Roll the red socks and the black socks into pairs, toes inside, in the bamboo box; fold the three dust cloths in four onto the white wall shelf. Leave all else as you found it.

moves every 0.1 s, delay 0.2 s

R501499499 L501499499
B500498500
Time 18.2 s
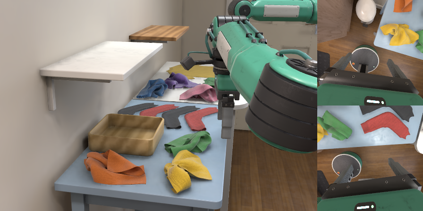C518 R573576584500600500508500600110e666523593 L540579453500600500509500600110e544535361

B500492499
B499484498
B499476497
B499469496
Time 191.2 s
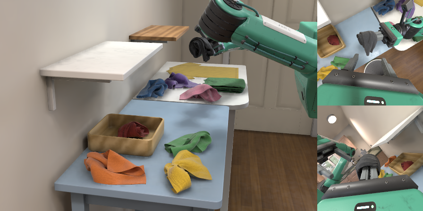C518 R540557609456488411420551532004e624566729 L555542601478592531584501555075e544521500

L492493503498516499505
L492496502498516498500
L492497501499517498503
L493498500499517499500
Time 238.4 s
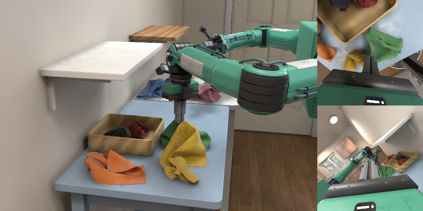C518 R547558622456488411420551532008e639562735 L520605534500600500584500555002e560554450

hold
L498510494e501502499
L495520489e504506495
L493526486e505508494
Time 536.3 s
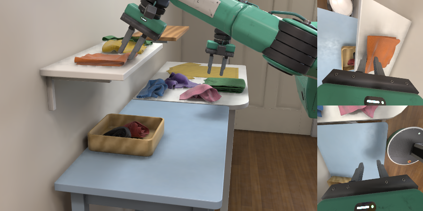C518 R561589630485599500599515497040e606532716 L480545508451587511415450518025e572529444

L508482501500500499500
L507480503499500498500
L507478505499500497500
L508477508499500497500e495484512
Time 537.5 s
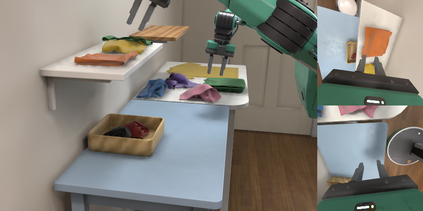C518 R561589630485599500599515497040e606532716 L486528512457590509412456519025e570520450

L493499526499500492515
L490500532498500490500
L491501530497499490508
L493500528497499490500e482488539
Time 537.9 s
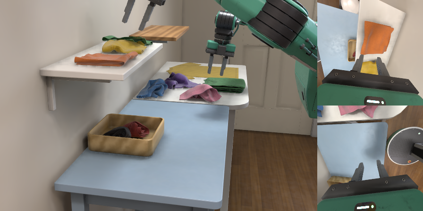C518 R561589630485599500599515497040e606532716 L483528521466594508408465519040e564516460

L493500526498500490505e483489540
L493501524498500492500
L492504523498500493506
L493506522499500493500
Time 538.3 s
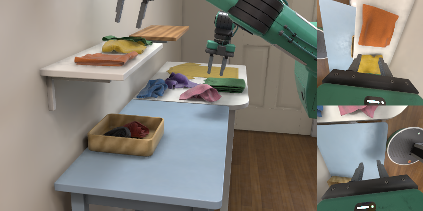C518 R561589630485599500599515497040e606532716 L478529533481598504404481520059e556512476

L493507521499500493505
L493509520498500493500
L494510519498500493506
L494512518498500493500
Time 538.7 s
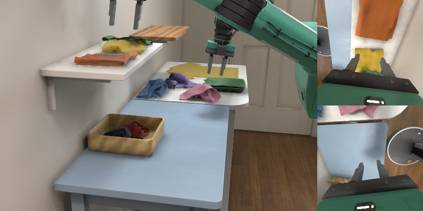C518 R561589630485599500599515497040e606532716 L475532541491600502403490520064e551512489

L495512515499500493500
L497508509499500496500
hold
hold
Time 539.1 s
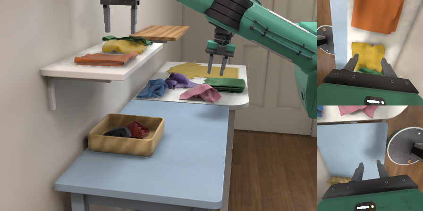C518 R561589631485599500599515497040e606532716 L472537547500600500402500521070e547514501

hold
hold
hold
hold
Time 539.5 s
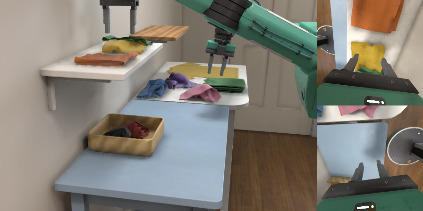C518 R561589630485599500599515497040e606532716 L472537547500600500402500521070e547514501

L501499499
hold
hold
hold
L502509499
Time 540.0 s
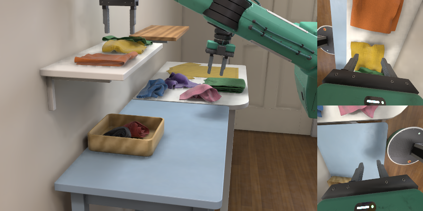C518 R561589630485599500599515497040e606532716 L472537547500600500402500521070e547514501

L501519499
L501522498
L501518498e498507494
L502514499
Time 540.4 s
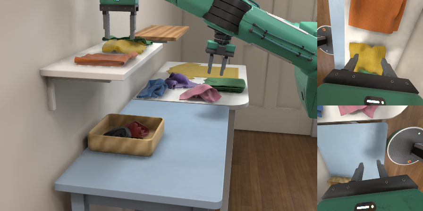C518 R561589630485599500599515497040e606532716 L472544547500600500402500521070e546518498

L502511499
L501510500
L501509500
L501506499
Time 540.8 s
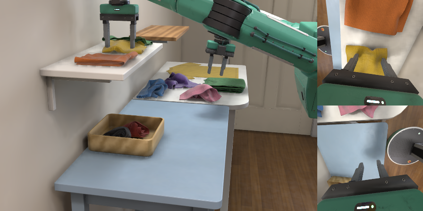C518 R561589630485599500599515497040e606532716 L472549547500600500402500521070e546519495

L502504499
hold
hold
hold
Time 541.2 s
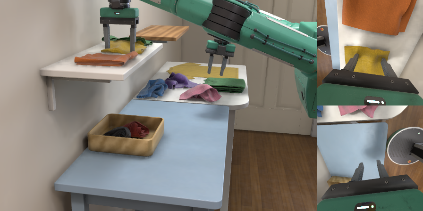C518 R561589630485599500599515497040e606532716 L472550547500600500402500520070e546520494

L500502499500500500503
L499502499500500500507
hold
L499502499500500500510
L499502499
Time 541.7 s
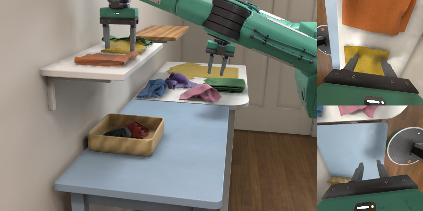C518 R562589630485599500599515497040e606532716 L472550547500600500402500520076e545520495

L499502499
hold
L500501499
L500496500
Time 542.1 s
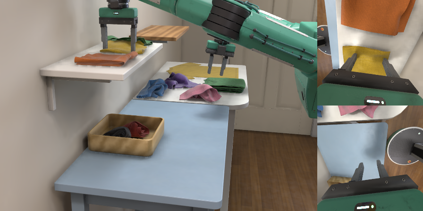C518 R562589630485599500599515497040e606532716 L471550547500600501402500520080e545520495

L501491500
L502486501
L503484501
L503484502
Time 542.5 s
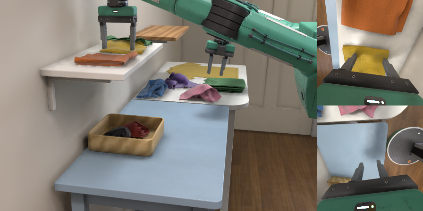C518 R561589630485599500599515497040e606532716 L471547547500600500402500520080e545519497

L503485502
L503486502
L504486503
L505485504
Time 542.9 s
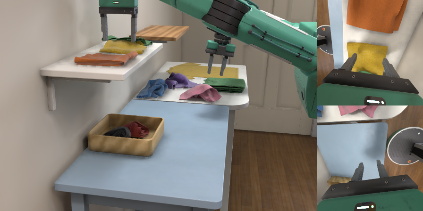C518 R561589630485599500599515497040e606532716 L472541548500600500402500521080e546517500

L505486504e502492512
L503491503
hold
hold
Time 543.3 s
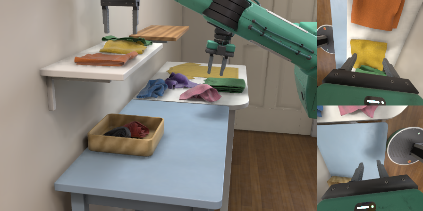C518 R561589630485599500599515497040e606532716 L473536550500600500402500520080e547514503

hold
hold
hold
L503499499
hold
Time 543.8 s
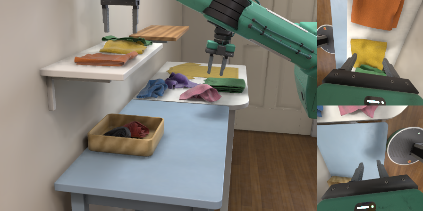C518 R561589630485599500599515497040e606532716 L473536550500600500402500520080e547514503

hold
hold
L505499513500500500488
L509499526500500500476
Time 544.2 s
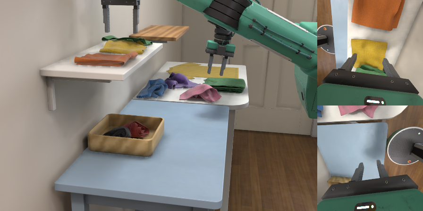C518 R561589630485599500599515497040e606532716 L473536549500600500402500521080e547514502

L511499530
L510499526500500500487
L508499519
L506501515
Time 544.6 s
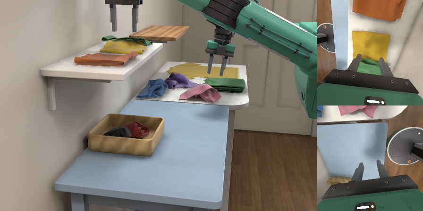C518 R561589631485599500599515497040e606532716 L476536561500600500402500521044e547513508

L505505511
L505510508500500500496
L504515505e498505497
L503517503e498505496
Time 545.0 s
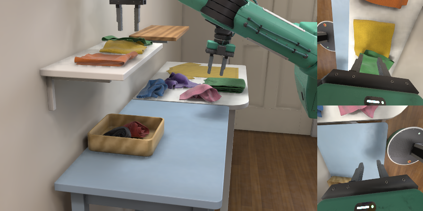C518 R561589631485599500599515497040e606532716 L478538566500600500402500521040e546514510

L502515501
L502513500
L501510499
L502509499
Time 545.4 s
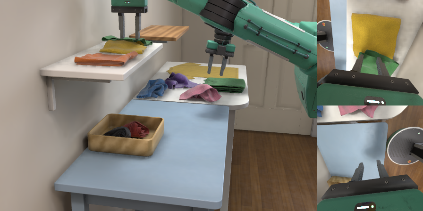C518 R561589630485599500599515497040e606532716 L479545567500600500402500521040e545516507

L502508499
L501507499
hold
L500504499500500500500
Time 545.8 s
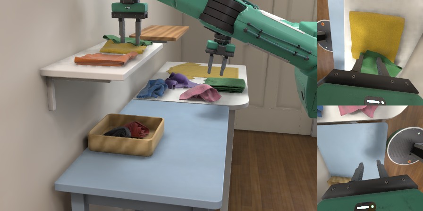C518 R562589630485599500599515497040e606532716 L479548567500600500402500520040e545518505

hold
hold
L501499499
L501494499
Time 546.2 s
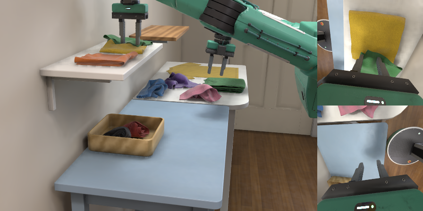C518 R562589631485599500599515497040e606532716 L479548567499600501402499520040e545518505

L501490499
L501486499
L502484499500500502500
L502484499501500504500
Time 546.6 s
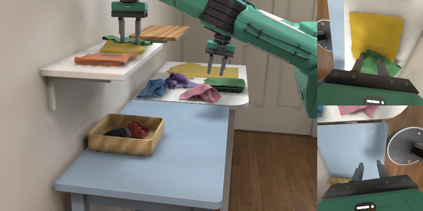C518 R561589630485599500599515497040e606532716 L479545567500600500402500521040e545516507

L502484499501500505500
L502483499501500505500
L503483499501500505500
L503484499501500504500e505491500
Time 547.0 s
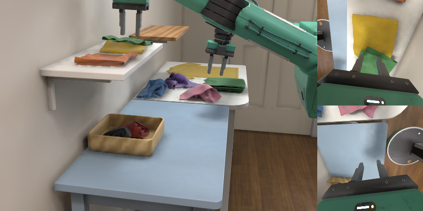C518 R561589630485599500599515497040e606532716 L479538567493600502402493520040e547513505

L503489499
L502495500
hold
hold
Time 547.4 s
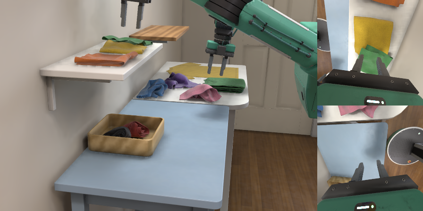C518 R562589630485599500599515497040e606532716 L480534567490599502403490520040e548510505

hold
hold
L490499502501500506486
L478500505503500512473
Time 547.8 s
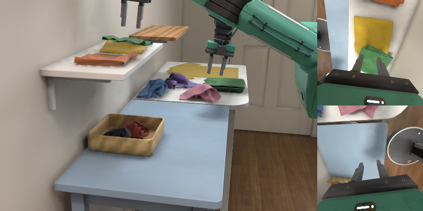C518 R561589630485599500599515497040e606532716 L479534567489599502403489520040e548511505

L475501506503500514500
L478502505503500514487
L482502504503500514500
L486503503503501514500
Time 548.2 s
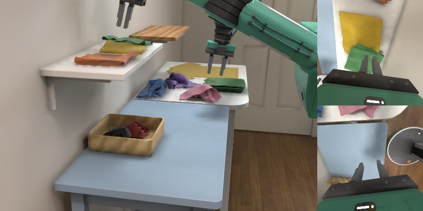C518 R561589631485599500599515497040e606532716 L470534569472596506406472519000e548512504

L490506502503500511500
L492511502502500507500
L494514501501500505500e498506495
L496516501501500504500e499506494
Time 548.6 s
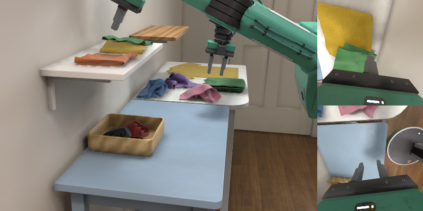C518 R561589630485599500599515497040e606532716 L464538571457590509412456518000e547514499

L499513500501500503500
L501511499
L501510499
L501510500
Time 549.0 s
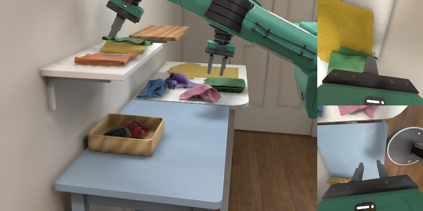C518 R561589630485599500599515497040e606532716 L463543571454588510414453518000e547516496

L501508500
L501506500
L501503499
hold
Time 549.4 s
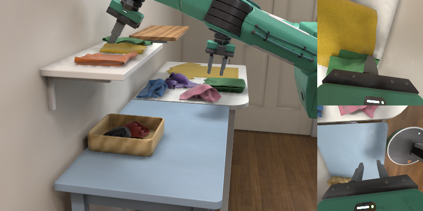C518 R561589630485599500599515497040e606532716 L463547571454588510414453518000e547518495

hold
L501500500
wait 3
L501500500
hold
hold
L501501500
L501502500
L501503499
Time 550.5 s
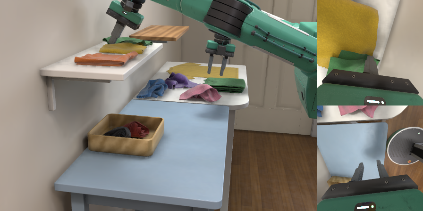C518 R561589630485599500599515497040e606532716 L463548571454588510414453518000e546518495

L501503499
L501503500
hold
hold
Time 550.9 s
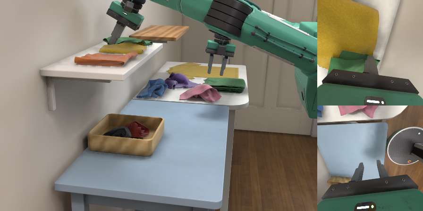C518 R561589630485599500599515497040e606532716 L463548571453588510414452518000e546518495

L502498499
L503492499
L504487499
L506483498500500500510
L509481497500500500508
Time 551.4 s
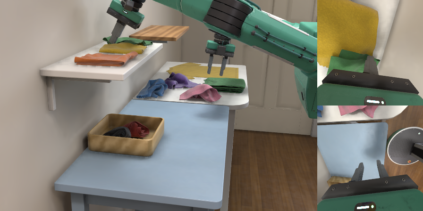C518 R561589631485599500599515497040e606532716 L463545571454588510414453518000e547517495

L511479497500500500510e505489500
L512478496
L514476494500500500511
L517478493
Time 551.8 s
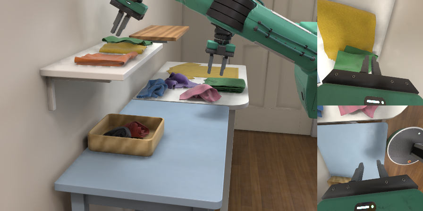C518 R561589630485599500599515497040e606532716 L468536570454588510414453518020e549513494

L519479492500500500513
L522482491
L525485488500500500514
L529486485e511492480
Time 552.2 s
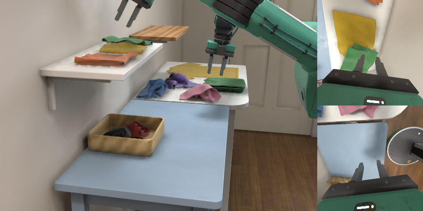C518 R561589630485599500599515497040e606532716 L476528566454588510414453518042e552509490

L533487482500500500513e513492477
L536488480e514495474
L536490480e514498474
L524494487
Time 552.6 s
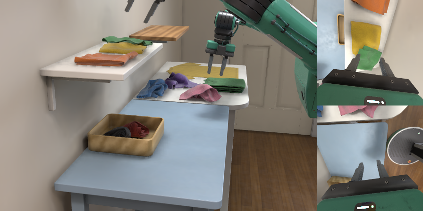C518 R561589630485599500599515497040e606532716 L490524559453588510414452518060e558506479

L510497495
hold
hold
R502498500500500500508 L515500488500500500508
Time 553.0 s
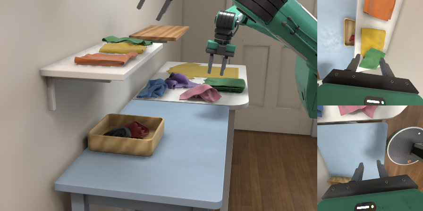C518 R561589630485599500599515497040e606532716 L494523557454588510414453518060e561506474

R503496499500500500517 L530501476500500500515
R504494498 L535502469
R503495498501500500509 L533504470500500500507
R502496500 L531506471e518509470
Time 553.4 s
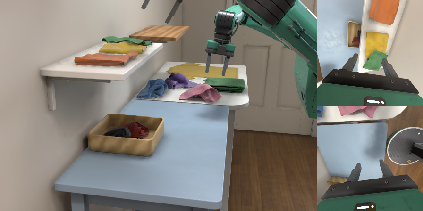C518 R562588630485599500599515497057e606532716 L503523549453588510414452518075e565508464

R501497500500500500509 L530507472500500499508e519510470
R502496500 L529507471e518512472
R503495500500500500509 L527508471500500499505
R503495500 L525510471
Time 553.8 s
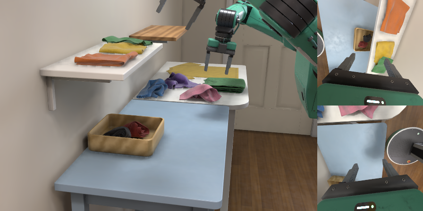C518 R562586630485599500599515497075e606531716 L515527536454588510414452518090e574513451

R502496500500500500508 L523512471500500500505
R502496500 L523515471
R503495500500500500509 L522518471500500500505
R503495500 L521522470
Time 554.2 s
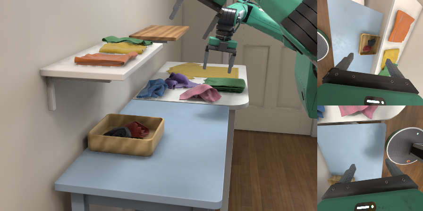C518 R563585630486599500599514497101e607530716 L526533522453588511414452518105e582521439

R503496500500500500509 L519524470499500499505
R502496500 L518526471
R502496500 L516525473
L511516483
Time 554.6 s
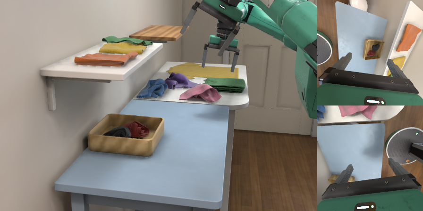C518 R564583630486599500599514497110e607530716 L534544510454588510414453519110e592534429

hold
hold
hold
hold
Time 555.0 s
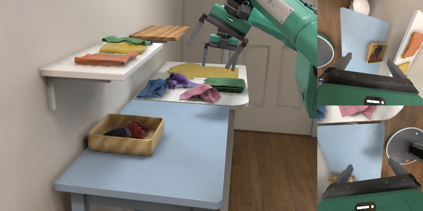C518 R564583630486599500599514497110e607529716 L536547507454588510414453519110e596539426

hold
R502499500
R502498500 L501498501
hold
R502499500
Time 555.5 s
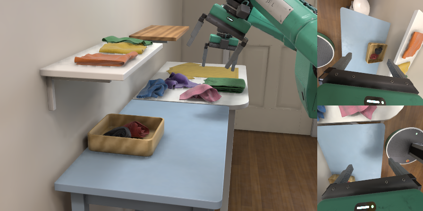C518 R564583630486599500599514497110e607529716 L536547507454588510414453519110e596539426

L502499500
hold
hold
hold
hold
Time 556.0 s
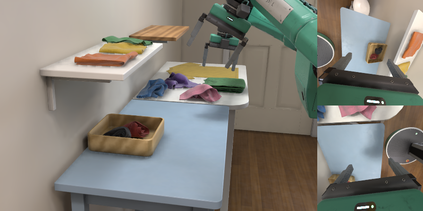C518 R564582630486599500599514497110e607529716 L536547507454588510414453519110e596539426

hold
hold
hold
hold
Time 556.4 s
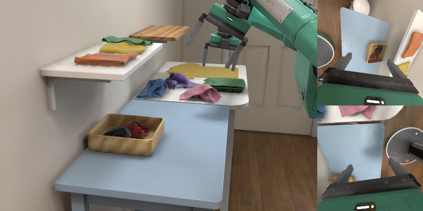C518 R564582630486599500599514497110e607529716 L536547507454588510414453519110e596539426

hold
hold
hold
hold
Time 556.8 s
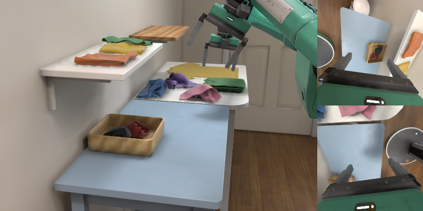C518 R564582630486599500599514497110e607529716 L536547507454588510414453519110e596539426

done
